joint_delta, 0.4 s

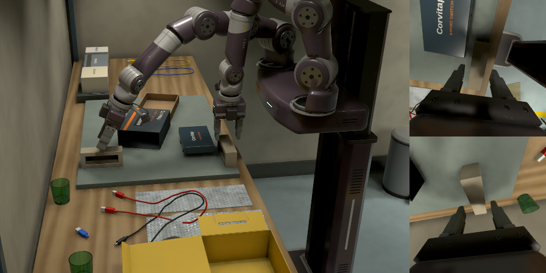R joints -22 69 1 58 -24 29 43, 666 10 103, 45 -3 -89, 4 100 -1, 58. L joints -34 10 43 118 42 7 82, 272 25 104, 0 -10 -99, -100 0 0, 58. Torso joints 741. Base. Camera 607 1497 824, -16 -89 -43, -99 17 1

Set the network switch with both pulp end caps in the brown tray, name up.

R504526499479510491487500 L502492576440532500466500 B500500500
